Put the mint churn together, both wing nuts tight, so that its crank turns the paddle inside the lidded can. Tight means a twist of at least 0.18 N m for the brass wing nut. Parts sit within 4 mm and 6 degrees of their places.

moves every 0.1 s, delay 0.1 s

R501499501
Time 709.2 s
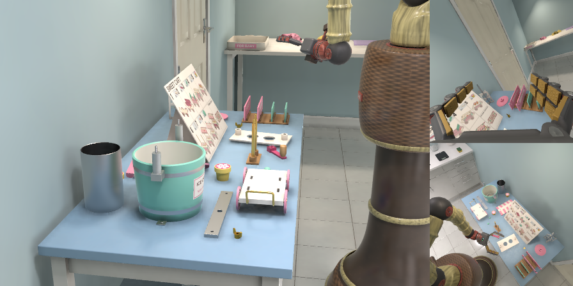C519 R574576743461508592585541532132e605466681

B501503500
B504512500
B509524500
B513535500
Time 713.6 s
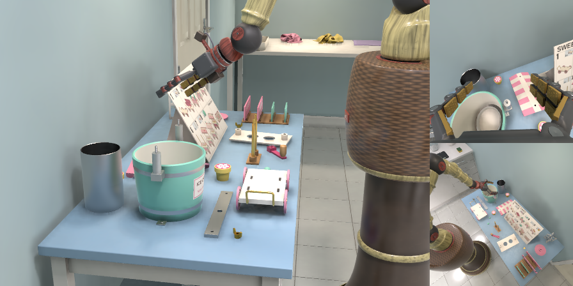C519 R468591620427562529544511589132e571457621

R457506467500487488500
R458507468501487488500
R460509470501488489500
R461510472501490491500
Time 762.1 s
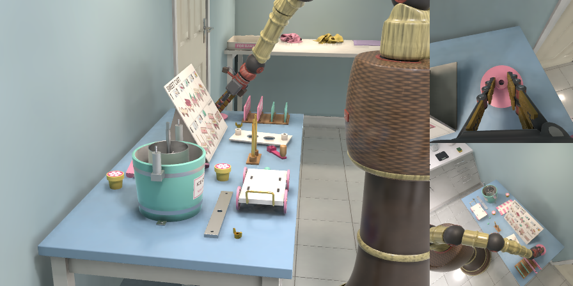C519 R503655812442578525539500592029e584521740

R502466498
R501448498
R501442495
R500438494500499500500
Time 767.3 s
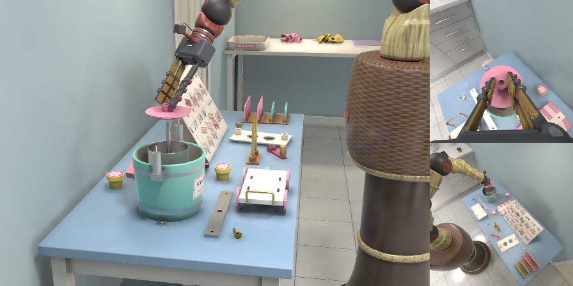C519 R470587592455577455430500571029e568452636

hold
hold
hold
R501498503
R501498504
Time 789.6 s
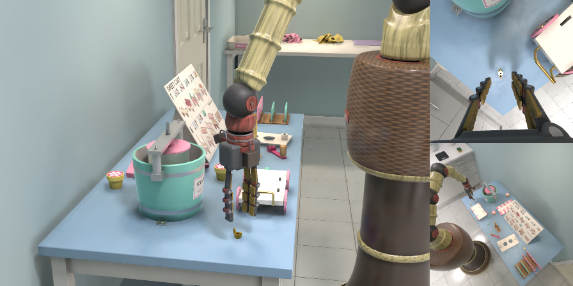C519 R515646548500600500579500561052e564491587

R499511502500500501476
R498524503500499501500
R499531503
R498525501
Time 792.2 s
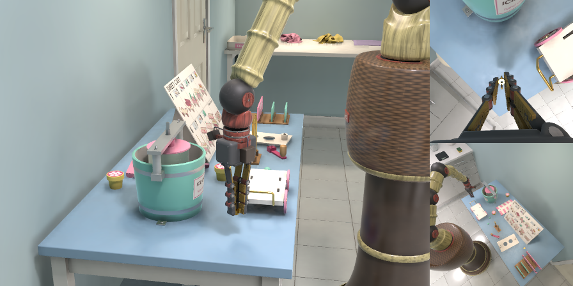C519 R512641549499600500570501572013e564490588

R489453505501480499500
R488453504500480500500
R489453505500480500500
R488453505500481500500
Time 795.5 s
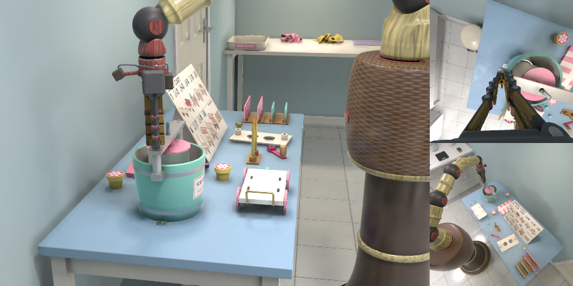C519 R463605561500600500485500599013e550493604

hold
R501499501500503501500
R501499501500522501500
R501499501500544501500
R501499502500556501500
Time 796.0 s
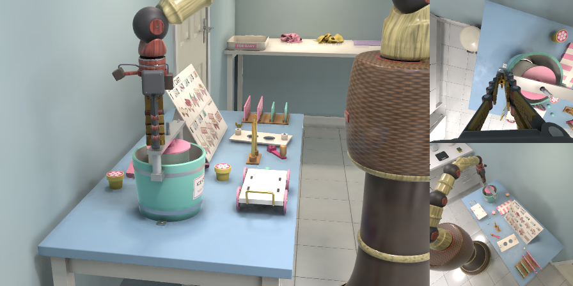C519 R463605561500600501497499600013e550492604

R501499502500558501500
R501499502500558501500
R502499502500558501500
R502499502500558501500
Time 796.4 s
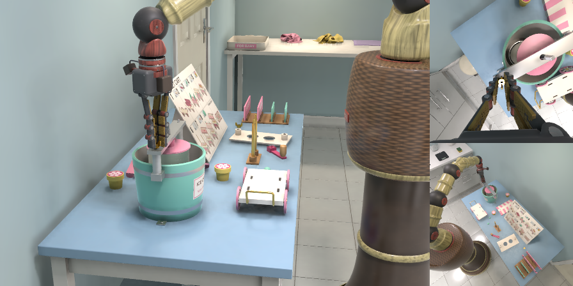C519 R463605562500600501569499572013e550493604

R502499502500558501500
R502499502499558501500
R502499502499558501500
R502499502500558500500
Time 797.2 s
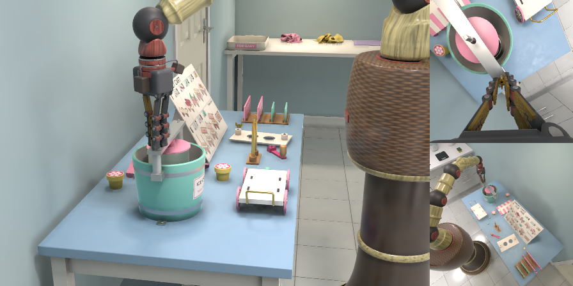C519 R463605562500600501566500425013e550492604

R503499501500558501500
R503499501500558500500
R503499501499557500500
R502499501499557500500
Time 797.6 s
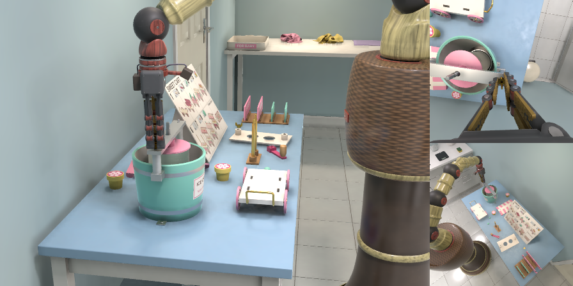C519 R463605562500600501490501401013e551492604

R502499500500558501500
R502499500500558501500
R502499500500558501500
R502499500499557500500
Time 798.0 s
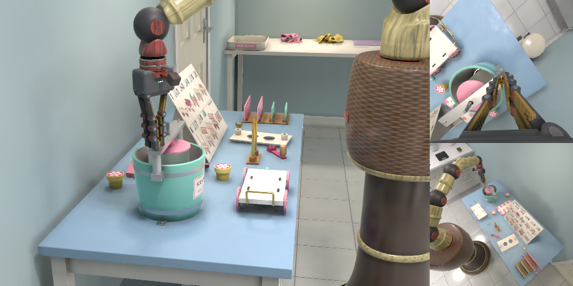C519 R463605562500600501420501439013e551492604

R502499500499557500500
R502498500499558501500
R501498500500558501500
R501498500500558500500
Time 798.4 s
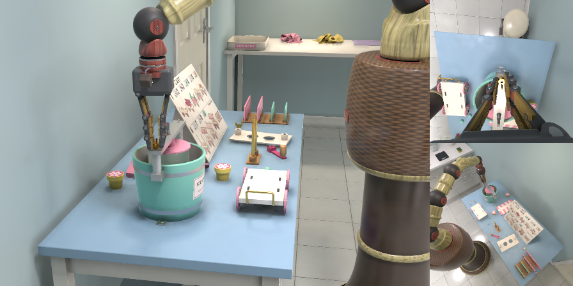C519 R463605562500600500401500517013e551492604

R501498501500554500500
R501496501500535501500
R502494501
hold
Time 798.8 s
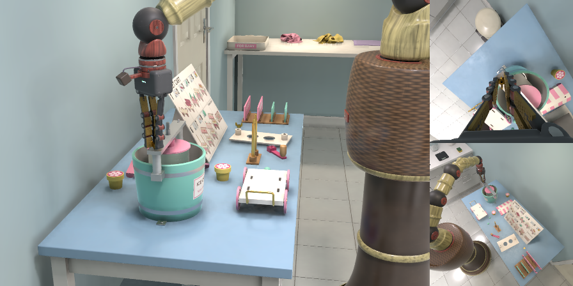C519 R463605561500600501436500577013e551493604

hold
R502495501499500500524
R502496501499499500500
R502497501500497500500
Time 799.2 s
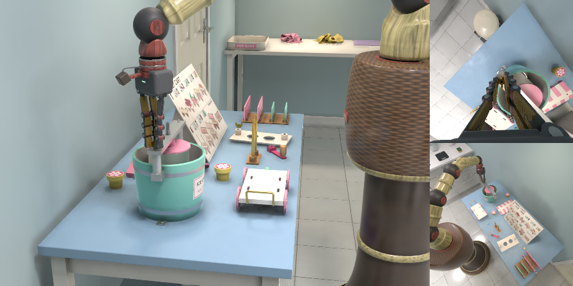C519 R463605561500600500437500578013e551492605

R502497501500495500500
R502498501500486500500
R502499502500476500500
R502499502500462500500
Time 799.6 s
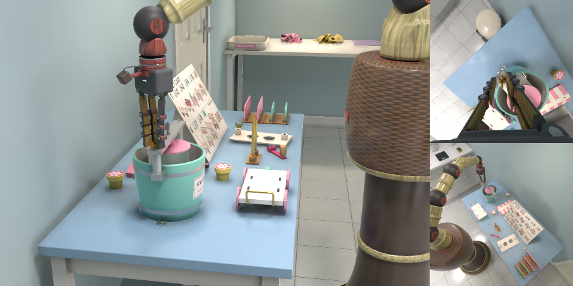C519 R463605561500600500430500571029e551492604

R502498502500451500500
R502498502500445500500
R502498502500444500500
R502498502500444499500
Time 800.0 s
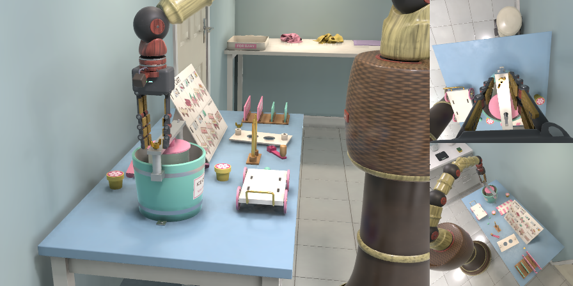C519 R463605561500600500401500515037e551492604

R502498502500444499500
R502498502500444500500
R501498502499444500500
R502497502500444500500
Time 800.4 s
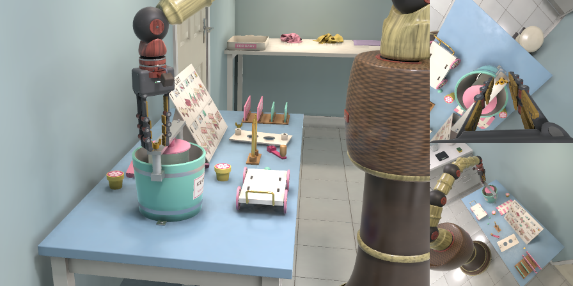C519 R463605562500600501420501440037e551492605

R502498502500444500500
R502498501500444500500
R501498501500444500500
R501498501500444500500
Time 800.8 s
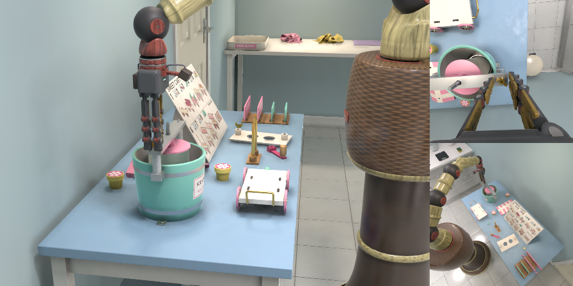C519 R463605562500600500488500401037e551492605

R501497501500444500500
R502498501500444500500
R502498501500444500500
R502498501500444500500
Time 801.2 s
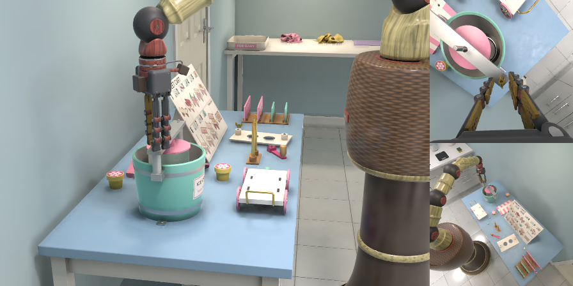C519 R463605562500600500563500422037e551492605

R501497501500444500500
R501498501500444500500
R502498501500444500500
R502498502500444500500
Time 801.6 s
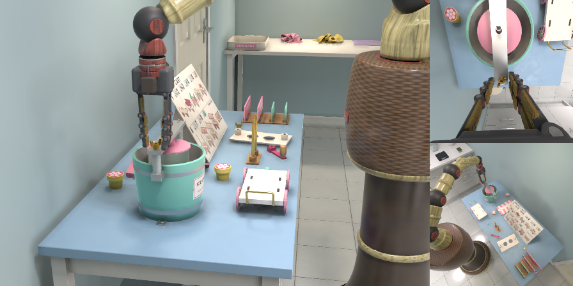C519 R463605562500600500600500491037e551492605

R502497501500444500500
R502498501500444500500
R502498501500444500500
R502498501500444500500
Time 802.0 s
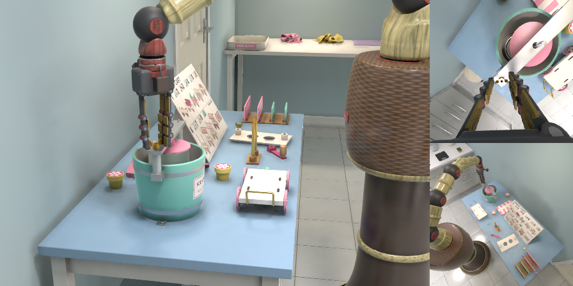C519 R463605561500600500575500566037e551492605

R502498501500444500500
R503498501500444500500
R502498502500448500500
R502497502500466500500
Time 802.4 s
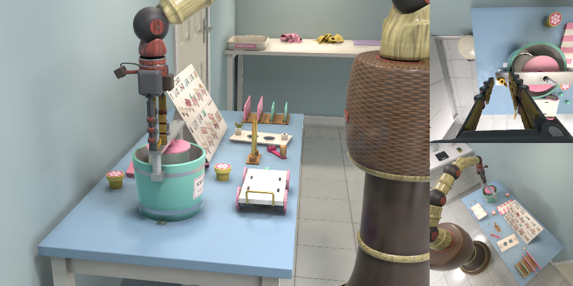C519 R463605561500600500505500600037e551492604

hold
R502498501
hold
R502498501500500500462
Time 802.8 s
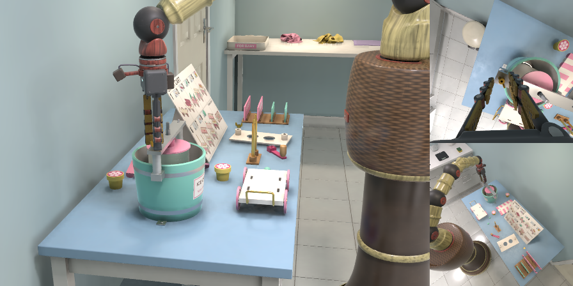C519 R463605562500600500475500597037e551492605

hold
hold
hold
hold
hold
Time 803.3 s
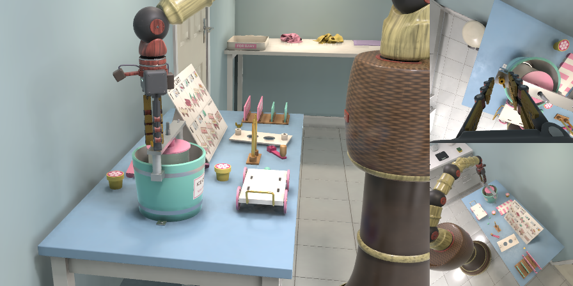C519 R463605561500600501475499597034e551492604

hold
hold
hold
hold
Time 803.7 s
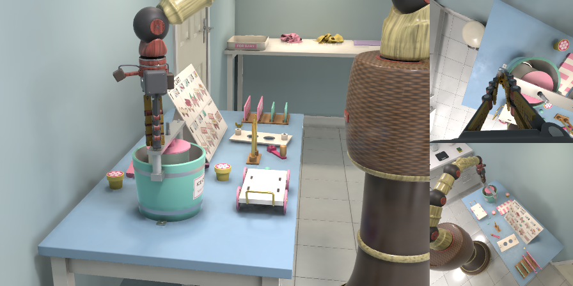C519 R463605562500600501475499597013e551493605

R502497501500504500500
R502497501500523501500
R501497501500545501500
R501497501500556501500
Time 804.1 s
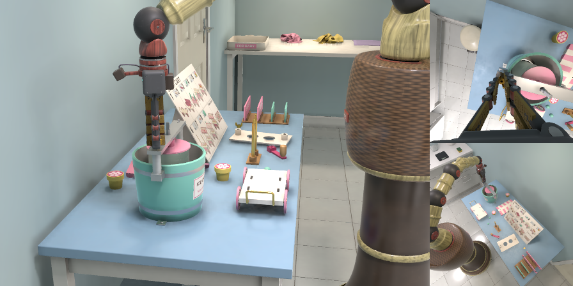C519 R463605562500600501497499600013e551492605

R501497501500558500500
R501497501500558501500
R502497501500559501500
R502497502500559501500
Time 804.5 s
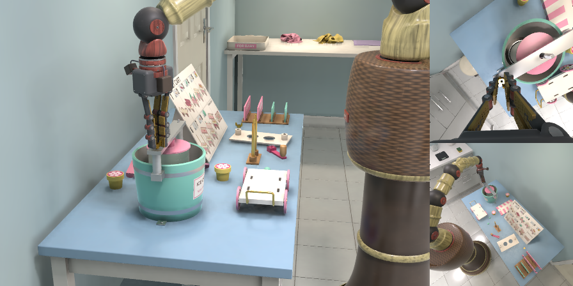C519 R463605562500600501571499570013e551493604

R502497502499559500500
R502497502499559500500
R502497502500559500500
R502497502500558500500
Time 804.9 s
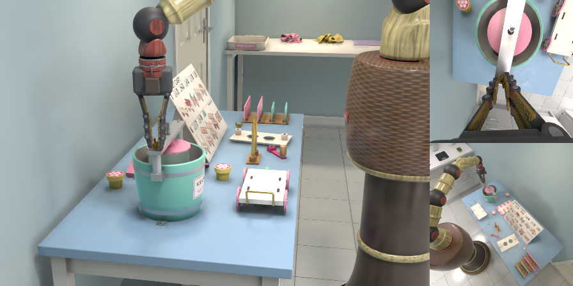C519 R463605562500600501600500493013e551493605

R502497501500558501500
R502497501500559501500
R502497501500559500500
R502497501499559500500
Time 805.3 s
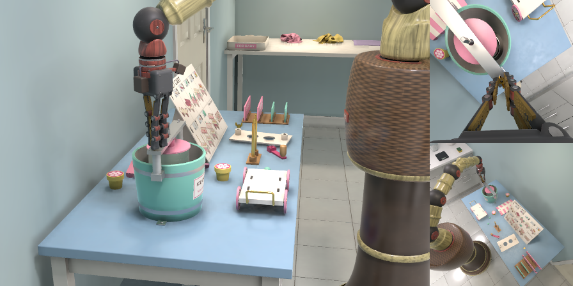C519 R463605562500600501562501422013e551493605

R502497501500558501500
R503497501500558501500
R503497501499559501500
R502497501499559501500
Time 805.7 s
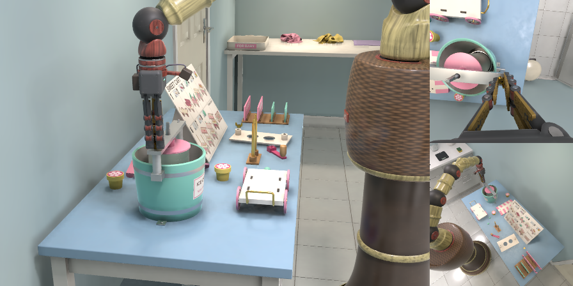C519 R463605562500600501484501401013e551493605

R502497501499559500500
R502497501500558500500
R502497501500558501500
R502497501500559501500
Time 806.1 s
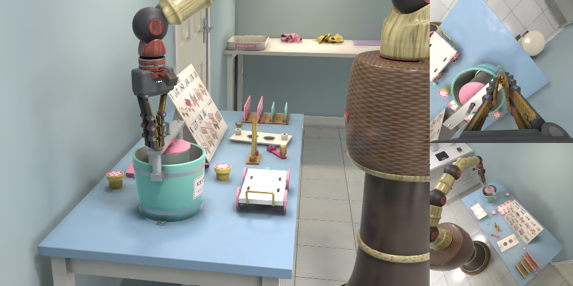C519 R463605562501600501416501446013e551493605

R502497501500559501500
R502497501500559501500
R502497501500559501500
R502497501500558501500
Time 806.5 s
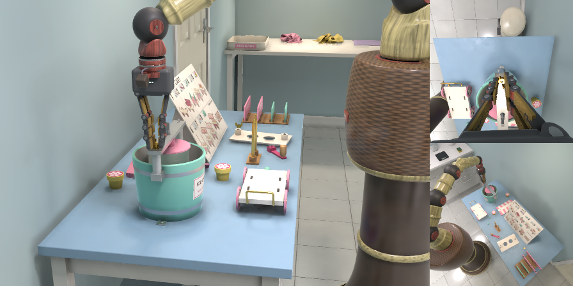C519 R463605562501600500404501527013e551493605

R502497501500554501500
R502497501500535501500
R502497501500515501500
hold
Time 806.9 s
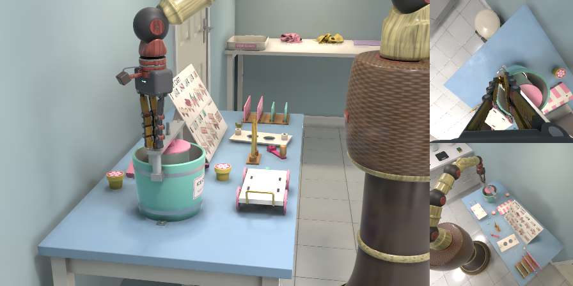C519 R463605562500600500437500578013e551493605

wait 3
R502496501
hold
hold
R502496501500499500525
R502496501500498500500
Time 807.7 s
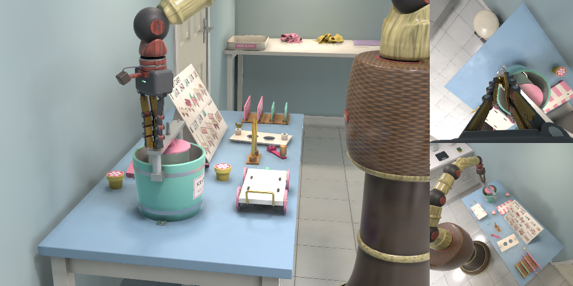C519 R463605562500600500438500578013e551492605

R502496501500497500500
R502496501500495500500
R502497501500487500500
R502499502500476500500
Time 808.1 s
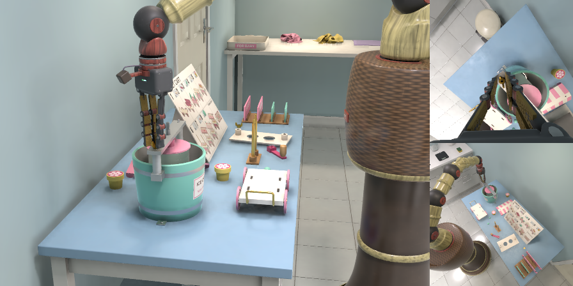C519 R463604561500600500433500574024e551492605

R502499502500462500500
R502498502500451500500
R502498502500445500500
R502498502500444500500
